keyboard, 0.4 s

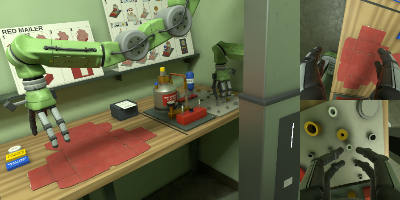R 354 413 1188, 0 100 0, 34 0 -94, 27, tips 19 -22 147, 18 21 147, -18 21 147, -18 -21 147. L -345 279 619, 0 100 0, -74 0 68, 126, tips 18 74 147, 18 -74 147, -18 -74 147, -18 74 147. Base. Camera 458, -4 31 95, 99 12 0

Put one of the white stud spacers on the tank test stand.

R> f10 x1
